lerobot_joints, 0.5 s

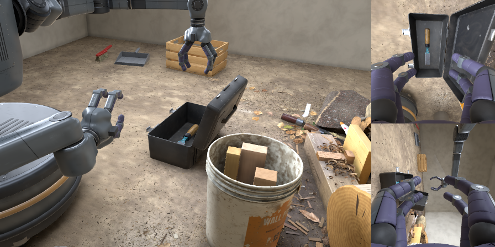R joints 30 50 -52 123 136 -43 -79, 422 121 397, -18 98 0, 0 0 100, 52, tips 22 -36 176, 22 35 176, -22 35 176, -22 -36 176. L joints 41 89 -39 75 -91 89 -22, 538 657 376, 5 1 -100, 99 -14 5, 85, tips 22 52 176, 22 -52 175, -22 -52 176, -22 51 175. Torso joints 20. Camera 871 -639 814, -24 85 -47, 95 30 4
{"right_j1.pos": 30.2, "right_j2.pos": 49.8, "right_j3.pos": -51.8, "right_j4.pos": 123.3, "right_j5.pos": 135.9, "right_j6.pos": -42.5, "right_j7.pos": -78.6, "right_grip.pos": 34, "right_thumb_x.pos": 22.3, "right_thumb_y.pos": -35.8, "right_thumb_z.pos": 175.8, "right_index_x.pos": 22.1, "right_index_y.pos": 35.2, "right_index_z.pos": 175.8, "right_middle_x.pos": -22.1, "right_middle_y.pos": 35.3, "right_middle_z.pos": 175.8, "right_ring_x.pos": -22.1, "right_ring_y.pos": -36.0, "right_ring_z.pos": 175.9, "left_j1.pos": 41.2, "left_j2.pos": 89.2, "left_j3.pos": -39.2, "left_j4.pos": 75.3, "left_j5.pos": -90.7, "left_j6.pos": 88.6, "left_j7.pos": -22.1, "left_grip.pos": 56, "left_thumb_x.pos": 21.8, "left_thumb_y.pos": 52.2, "left_thumb_z.pos": 175.7, "left_index_x.pos": 22.1, "left_index_y.pos": -52.3, "left_index_z.pos": 175.4, "left_middle_x.pos": -22.1, "left_middle_y.pos": -51.8, "left_middle_z.pos": 175.9, "left_ring_x.pos": -22.1, "left_ring_y.pos": 51.4, "left_ring_z.pos": 175.4, "t1.pos": 20.4}

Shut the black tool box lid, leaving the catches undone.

{"right_j1.pos": 30.2, "right_j2.pos": 49.9, "right_j3.pos": -51.8, "right_j4.pos": 123.3, "right_j5.pos": 135.8, "right_j6.pos": -42.5, "right_j7.pos": -78.6, "right_grip.pos": 34, "right_thumb_x.pos": 22.3, "right_thumb_y.pos": -36.0, "right_thumb_z.pos": 175.9, "right_index_x.pos": 22.1, "right_index_y.pos": 34.7, "right_index_z.pos": 175.6, "right_middle_x.pos": -22.1, "right_middle_y.pos": 35.2, "right_middle_z.pos": 175.7, "right_ring_x.pos": -22.1, "right_ring_y.pos": -35.7, "right_ring_z.pos": 175.8, "left_j1.pos": 60.3, "left_j2.pos": 66.3, "left_j3.pos": -39.8, "left_j4.pos": 59.8, "left_j5.pos": -112.0, "left_j6.pos": 101.6, "left_j7.pos": -22.1, "left_grip.pos": 57, "left_thumb_x.pos": 21.8, "left_thumb_y.pos": 52.4, "left_thumb_z.pos": 175.8, "left_index_x.pos": 22.1, "left_index_y.pos": -52.6, "left_index_z.pos": 175.4, "left_middle_x.pos": -22.1, "left_middle_y.pos": -52.1, "left_middle_z.pos": 175.9, "left_ring_x.pos": -22.1, "left_ring_y.pos": 51.8, "left_ring_z.pos": 175.4, "t1.pos": 20.3}
